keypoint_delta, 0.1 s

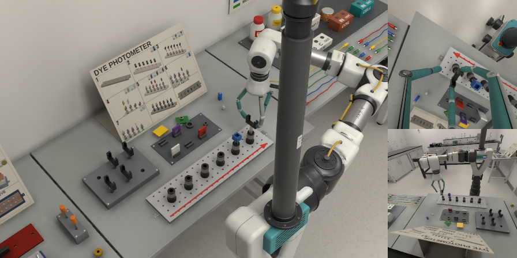R 208 1278 1191, 2 100 2, -73 3 -68, 55, tips 0 -38 199, 29 15 200, -28 14 200. Base. Camera 1406, 0 75 67, 100 0 0

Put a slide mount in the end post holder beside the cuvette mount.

R500516500490501491511500511t500500500i493498499m507498499 B500500500
